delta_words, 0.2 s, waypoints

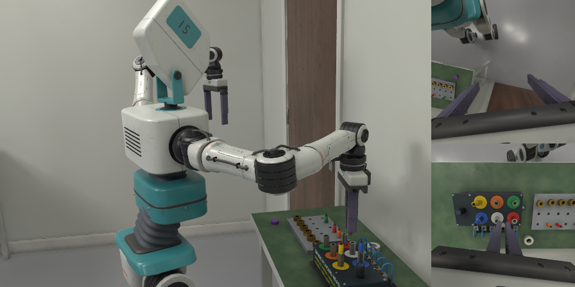R 344 511 1093, 0 100 1, 5 -1 100, 10. L -12 309 1732, 0 100 0, -46 0 89, 128. Base. Camera 652, -1 23 97, 100 5 0

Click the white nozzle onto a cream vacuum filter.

R down 4 near 17 tipaway 0 close 10 L right 0 B500500500
